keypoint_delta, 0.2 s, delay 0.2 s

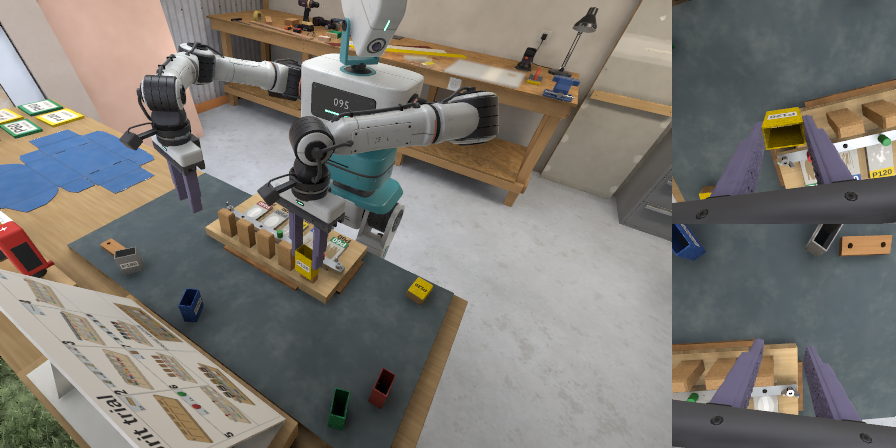R -313 490 619, -5 100 5, -74 -7 67, 49. L -20 490 460, 0 100 0, -79 0 61, 45. Base. Camera 1512, 5 65 76, 100 -8 0

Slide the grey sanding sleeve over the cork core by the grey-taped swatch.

R432537461433490454464492479 L426485582501500495500500508 B500500500
